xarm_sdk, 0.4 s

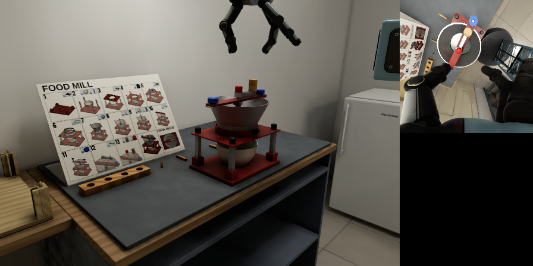R 483 -96 383, -1 -1 -100, -99 -15 1, 70, tips 0 -48 176, 30 122 160, 0 45 178, -30 124 157. Base. Camera 175 722 393, 47 -83 -29, -87 -50 0
arm.set_servo_cartesian([482.8, -95.9, 383.2, 179.5, -0.5, -81.2])
arm.set_gripper_position(388)
arm.move_thumb(0.0, -47.6, 175.7)
arm.move_index(30.3, 121.9, 159.5)
arm.move_middle(0.0, 45.3, 178.0)
arm.move_ring(-30.3, 124.5, 157.1)
base.move(0.0, 0.0, 0.0)

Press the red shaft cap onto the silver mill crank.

finish()
